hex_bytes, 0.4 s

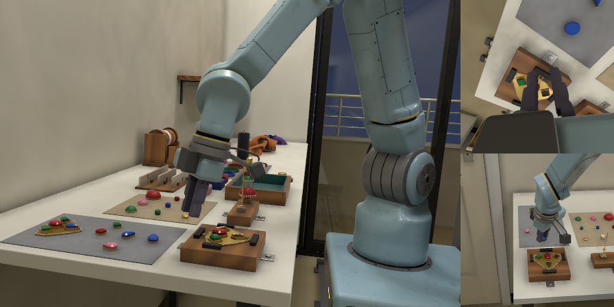R -50 180 605, -21 98 -8, -53 -4 85, 17. Camera 253, 1 14 99, 100 -5 0

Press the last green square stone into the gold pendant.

9CDBCE8A77369348ADB85
